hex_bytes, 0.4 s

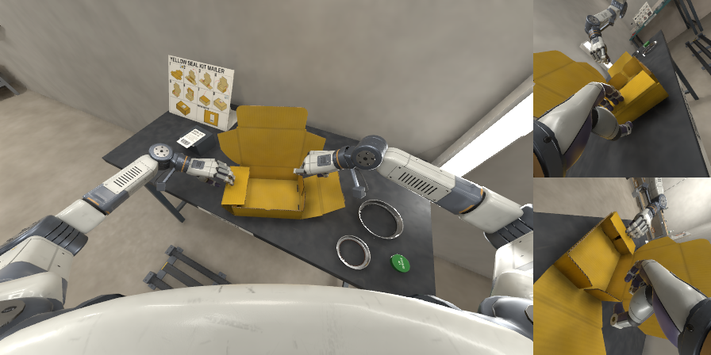R 154 508 385, -1 93 37, -100 -4 7, 30, tips 16 16 107, 16 77 107, 6 44 74, -10 41 65, -21 39 60. L -172 568 388, 41 91 6, -91 41 10, 49, tips 16 -26 124, 21 -90 125, 4 -90 125, -12 -81 122, -27 -82 109. Base. Head 0 54. Camera 648, 0 81 59, 100 0 0

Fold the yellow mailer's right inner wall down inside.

8074B56B26B4AB0839B0D8008008008008008008008008008007F380A800800800800800800800800800A7080080080080180C7F980180F7FA800800800800800800800800800800800
